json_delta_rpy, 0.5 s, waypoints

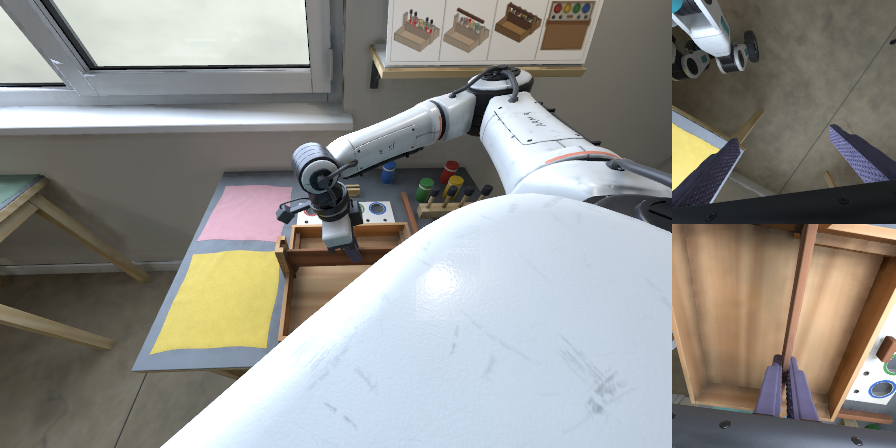R 307 -276 98, -20 -23 -95, 76 -65 0, 7. L 341 371 262, 0 0 -100, 0 100 0, 128. Base. Head -42 50. Camera 127 -51 551, 48 -43 -77, -67 -74 0

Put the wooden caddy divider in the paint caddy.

{"right": {"position": {"x": -0.2, "y": -0.4, "z": -13.3}, "rotation": {"roll": -0.1, "pitch": -0.2, "yaw": 0.0}, "grip": 0.00}, "left": {"position": {"x": -0.4, "y": 0.0, "z": -0.2}}, "base": {"forward": 0.1, "left": 0.1, "turn_left": 0.0}}
